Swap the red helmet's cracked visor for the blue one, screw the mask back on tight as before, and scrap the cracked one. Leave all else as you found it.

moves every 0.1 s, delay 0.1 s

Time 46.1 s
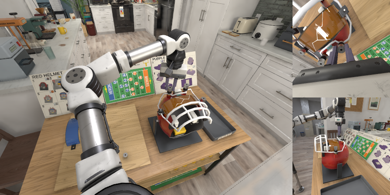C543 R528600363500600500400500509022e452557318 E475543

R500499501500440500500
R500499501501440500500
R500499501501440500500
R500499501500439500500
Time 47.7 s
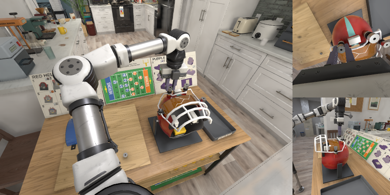C543 R528600363500600500597500522022e452548315 E475543

R500499500500439500500e500502501
R500499500500440500510e500502501
R500499500500440500509
R500499500500444500500
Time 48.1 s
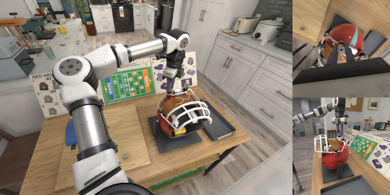C543 R528600363500600500546500589022e452549315 E475543

R500499500500463500500
hold
hold
hold
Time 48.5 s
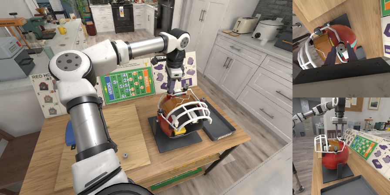C543 R528600363500600500494500600032e453544313 E475543

hold
hold
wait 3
R500500500500524500500
R500500500500548500500
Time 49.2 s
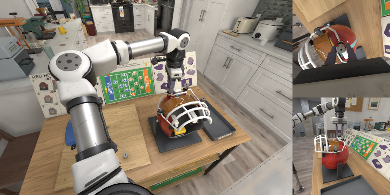C543 R528600363500600500494500600031e453545313 E475543

R500500500500559500500e498518507
R500500500500560500500
R500500500500560500500
R500500500500560500500
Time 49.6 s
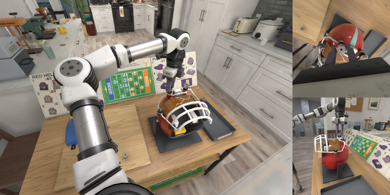C543 R528599363500600500564500577031e452551316 E475543

R500500499500560500500
R500501500500560501500
R500501500500561500500
R500500500500561500500
